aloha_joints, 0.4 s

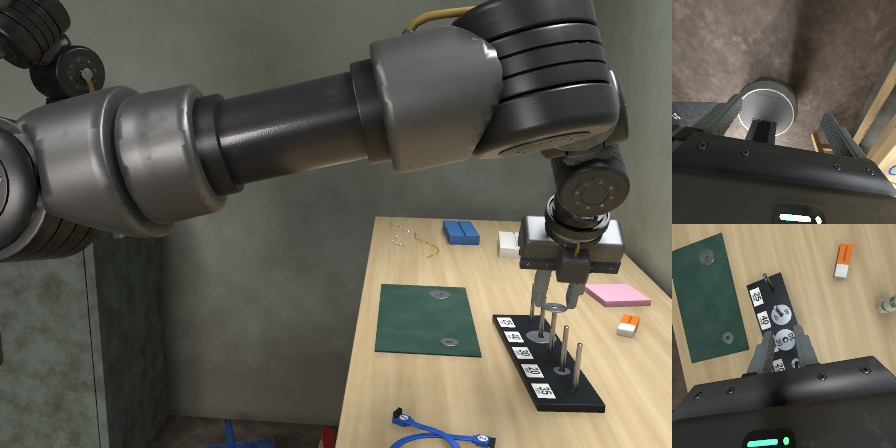R joints -15 106 -1 83 -44 19 92, 492 -695 88, 50 4 -87, 9 -100 0, 28. L joints 139 -14 -130 97 -30 41 -154, 454 -51 144, 0 0 -100, 0 -100 0, 110. Torso joints 600. Camera -375 -604 399, 94 21 -26, 22 -97 1
[2.422, -0.248, -2.275, 1.699, -0.530, 0.709, -2.681, 1.00, -0.257, 1.846, -0.013, 1.447, -0.775, 0.327, 1.604, 0.25, 0.600]

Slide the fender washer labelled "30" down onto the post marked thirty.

[2.421, -0.248, -2.275, 1.699, -0.530, 0.709, -2.681, 1.00, -0.309, 1.824, 0.002, 1.445, -0.738, 0.307, 1.599, 0.18, 0.600]
